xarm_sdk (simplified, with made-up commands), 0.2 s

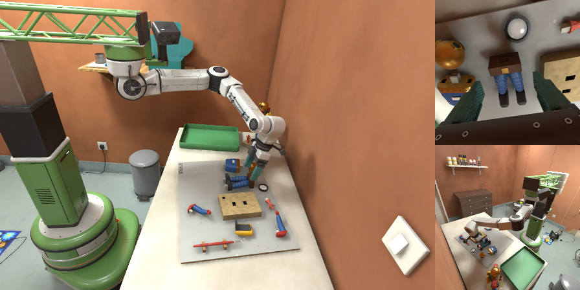R 827 -178 88, -26 -1 -97, 7 -100 0, 82. Base. Camera 568 -935 699, 12 84 -53, 99 -10 6
arm.set_servo_cartesian([827.2, -178.1, 87.9, -179.8, 14.8, 3.9])
arm.set_gripper_position(742)
base.move(0.0, 0.0, 0.0)

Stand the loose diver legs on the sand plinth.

arm.set_servo_cartesian([815.5, -177.2, 72.0, -179.8, 14.8, 3.8])
base.move(0.1, 0.0, 0.0)
